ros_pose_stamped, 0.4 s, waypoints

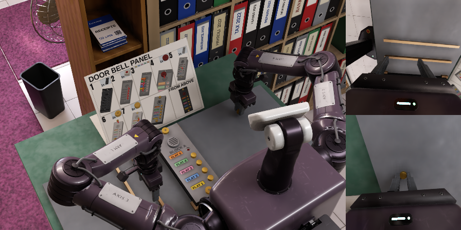R 563 -355 44, 0 0 -100, -100 4 0, 18. L 409 144 120, 0 0 -100, 100 -3 0, 80. Base. Camera -305 503 1441, 54 -34 -77, -54 -84 0
right_pose: {position: {x: 0.5631, y: -0.3548, z: 0.0442}, orientation: {x: -0.694, y: 0.720, z: 0.000, w: 0.003}}
right_gripper: {position: 0.0180}
left_pose: {position: {x: 0.4094, y: 0.1436, z: 0.1202}, orientation: {x: 0.719, y: 0.695, z: 0.000, w: 0.000}}
left_gripper: {position: 0.0802}
base: {forward: 0.0000, left: 0.0000, turn_left: 0.000}

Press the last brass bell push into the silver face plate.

right_pose: {position: {x: 0.5561, y: -0.3223, z: 0.0820}, orientation: {x: -0.694, y: 0.720, z: -0.001, w: 0.001}}
right_gripper: {position: 0.0000}
left_pose: {position: {x: 0.4090, y: 0.1435, z: 0.1204}, orientation: {x: 0.720, y: 0.694, z: -0.001, w: 0.002}}
base: {forward: -0.0007, left: 0.0006, turn_left: 0.000}
